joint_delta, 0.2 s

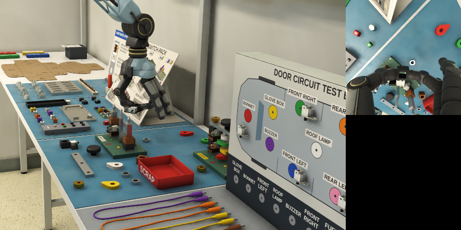R joints -21 35 -13 97 9 48 58, 741 140 109, 2 -1 -100, 59 -81 2, 21, tips 0 -25 157, 30 97 176, 0 20 159, -30 98 175. Torso joints 449. Base. Camera -37 -1268 564, 52 80 -28, 84 -54 4

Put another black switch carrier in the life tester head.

R528449563548457500300485t500514494i500499500m500478489r500498501 B500500500
